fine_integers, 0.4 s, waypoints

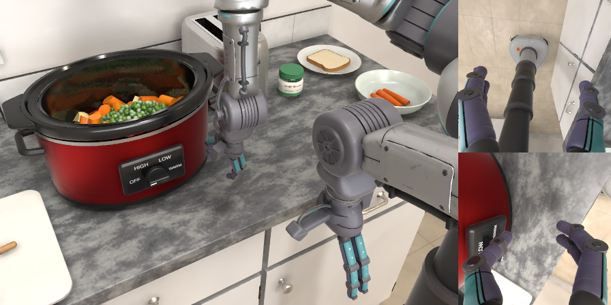R 238 -359 138, -2 -40 -92, -37 85 -37, 42, tips 0 -27 96, 8 26 97, -8 26 97. L 273 -40 250, 0 0 -100, 0 -100 0, 83, tips 0 50 96, 8 -49 97, -8 -49 97. Camera 530 174 658, -39 -67 -63, -87 49 1
23839,-35935,13805,5614,-29342,6085,4219,0,-2750,9627,760,2600,9680,-760,2600,9680,27339,-4012,25038,-31412,-6,-12,8320,0,5004,9598,760,-4934,9671,-760,-4934,9671

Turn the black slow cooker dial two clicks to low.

29274,-35016,13003,3647,-28140,12546,4337,0,-2760,9653,760,2720,9683,-760,2720,9683,27341,-3997,25034,-31417,-6,-9,8320,0,5004,9598,760,-4934,9671,-760,-4934,9671
